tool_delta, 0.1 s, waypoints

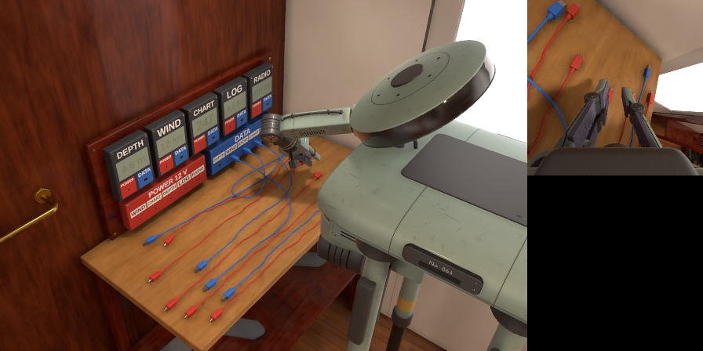R 161 949 1342, 56 72 41, 83 -48 -27, 20. Base. Camera 1832, 0 61 80, 100 0 0

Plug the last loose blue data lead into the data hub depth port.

R503527516508489513500 B500500500
